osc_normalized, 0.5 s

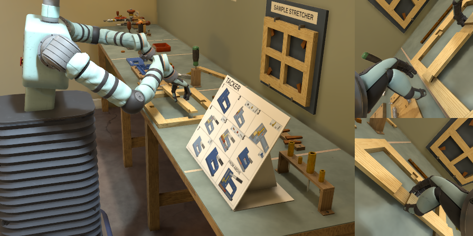R 574 14 51, -1 6 -100, 100 5 -1, 26, tips 12 19 104, 18 57 105, 3 58 105. L 544 228 92, 1 1 -100, -100 6 -1, 43, tips 12 -12 105, 18 -68 105, 3 -68 106. Base. Camera 33 -1716 693, 27 89 -37, 96 -29 0

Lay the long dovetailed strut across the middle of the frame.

[0.000, 0.000, 0.000, 0.000, 0.000, 0.000, 0.71, 0.000, 0.000, 0.000, 0.000, 0.000, 0.000, 0.000, 0.000, 0.000, -0.030, 0.021, -0.040, -0.022, 0.001, 0.102, -0.19, 0.000, 0.016, 0.000, 0.000, -0.015, 0.000, 0.000, -0.017, 0.000, 0.000, 0.000, 0.000]
